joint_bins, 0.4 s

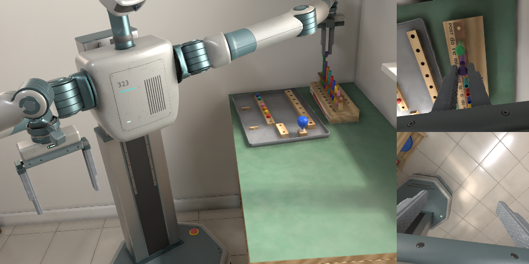R joints 101 69 -77 132 -71 105 -114, 413 -343 288, 0 0 -100, 0 -100 0, 128. L joints 111 69 70 51 85 95 26, 41 953 236, 0 0 -100, 54 84 0, 18. Torso joints 672. Base. Camera 1252 -414 833, -78 42 -48, 52 84 -12

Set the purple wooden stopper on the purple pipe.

128 128 128 128 128 128 128 255 128 128 128 128 128 128 128 0 128 128 128 128
